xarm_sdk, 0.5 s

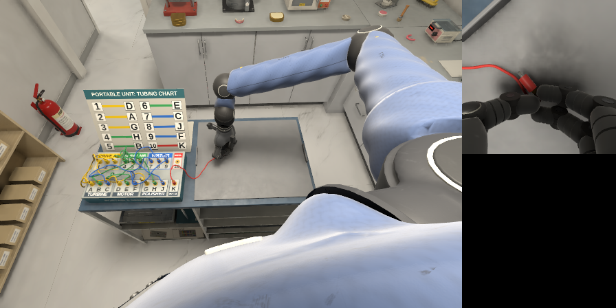R 619 -237 35, -4 5 -100, 48 -87 -6, 0, tips 0 -10 157, 15 6 158, -15 0 159. Base. Head -25 58. Camera 119 -37 905, 47 -22 -85, -43 -90 0
arm.set_servo_cartesian([619.3, -236.7, 35.3, -176.4, 0.5, 28.8])
arm.set_gripper_position(0)
arm.move_thumb(0.0, -10.4, 156.5)
arm.move_index(15.2, 6.5, 158.5)
arm.move_middle(-15.2, 0.2, 158.8)
base.move(0.0, 0.0, 0.0)
head.move(-25.3, 58.3)

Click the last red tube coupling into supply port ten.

arm.set_servo_cartesian([619.0, -236.8, 53.5, -176.3, 0.7, 28.8])
arm.move_thumb(0.0, -8.8, 155.6)
arm.move_index(15.2, 5.4, 157.9)
arm.move_middle(-15.2, -1.5, 157.9)
head.move(-25.2, 58.2)
